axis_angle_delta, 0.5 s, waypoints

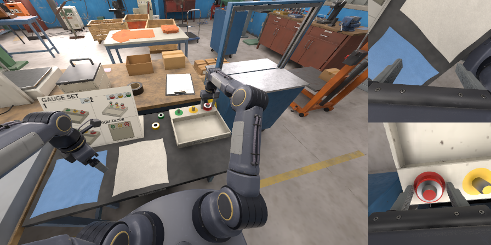R 628 -320 863, 0 0 -100, 0 100 0, 68. L 331 275 954, 0 0 -100, -76 -65 0, 110. Base. Camera 48 -18 1426, 63 -15 -76, -23 -97 0

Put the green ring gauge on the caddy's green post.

right position: 0.2 1.5 4.2; rotation: 0.96 -0.20 0.16 0.1
left position: 0.0 0.1 0.0; rotation: -0.05 -0.16 0.99 0.5
base: 0.0 0.0 0.0
